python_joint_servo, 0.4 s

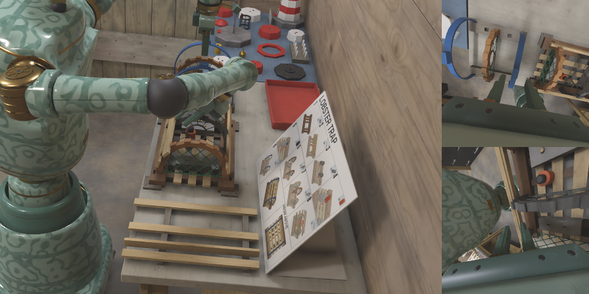R joints 112 9 -107 71 -84 123 -73, 441 -29 152, -66 1 -75, 75 -1 -66, 21. L joints 128 56 -101 110 -112 115 15, 479 272 220, 0 0 -100, 0 -100 0, 40. Torso joints 226. Base. Camera 506 -1212 956, 3 80 -60, 100 3 9
right.servo_j([1.951, 0.153, -1.870, 1.247, -1.460, 2.152, -1.277])
right.gripper.move(0.021)
left.servo_j([2.230, 0.976, -1.771, 1.922, -1.963, 2.012, 0.264])
left.gripper.move(0.040)
torso.move(0.226)
base.move(0.000, 0.000, 0.000)

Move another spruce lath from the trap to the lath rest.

right.servo_j([1.927, 0.162, -1.866, 1.283, -1.461, 2.118, -1.246])
